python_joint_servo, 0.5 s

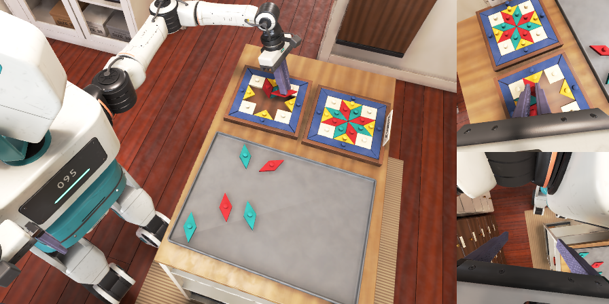R joints 123 50 -69 135 -41 104 -85, 213 -181 226, 0 0 -100, 0 100 0, 128. L joints 94 109 -86 89 -84 77 -19, 338 665 71, 37 1 -93, 2 -100 0, 13. Torso joints 312. Base. Camera 599 -66 936, -28 42 -86, 83 56 1
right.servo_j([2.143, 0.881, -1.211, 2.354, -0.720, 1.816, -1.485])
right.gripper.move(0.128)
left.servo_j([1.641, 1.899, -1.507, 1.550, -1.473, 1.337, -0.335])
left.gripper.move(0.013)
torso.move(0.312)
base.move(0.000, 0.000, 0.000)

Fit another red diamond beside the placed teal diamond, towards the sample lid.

left.servo_j([1.623, 1.906, -1.550, 1.552, -1.464, 1.278, -0.346])
left.gripper.move(0.008)
